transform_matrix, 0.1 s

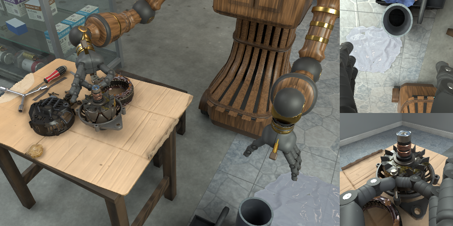R 666 -311 599, 59 76 -28, 79 -62 0, 0, tips 0 -10 129, 23 84 143, 0 5 131, -23 87 142. L 579 237 456, 0 0 -100, 0 -100 0, 126, tips 0 76 145, 23 -74 147, 0 -74 147, -23 -74 147. Camera 1271 288 1242, -64 -37 -68, -48 88 -2
right matrix: 0.170 0.787 0.592 0.666 0.219 -0.616 0.756 -0.311 0.961 0.001 -0.277 0.599; gripper: 0.000; thumb: 0.000 -0.010 0.129; index: 0.023 0.084 0.143; middle: 0.000 0.005 0.131; ring: -0.023 0.087 0.142
left matrix: 1.000 0.000 0.000 0.579 0.000 -1.000 0.000 0.237 0.000 0.000 -1.000 0.456; gripper: 0.126; thumb: 0.000 0.076 0.145; index: 0.023 -0.074 0.147; middle: 0.000 -0.074 0.147; ring: -0.023 -0.074 0.147

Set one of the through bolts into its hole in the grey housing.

right matrix: 0.167 0.787 0.594 0.666 0.212 -0.616 0.758 -0.311 0.963 0.000 -0.270 0.598; thumb: 0.000 0.007 0.116; index: 0.023 0.089 0.140; middle: 0.000 -0.020 0.111; ring: -0.023 0.090 0.139
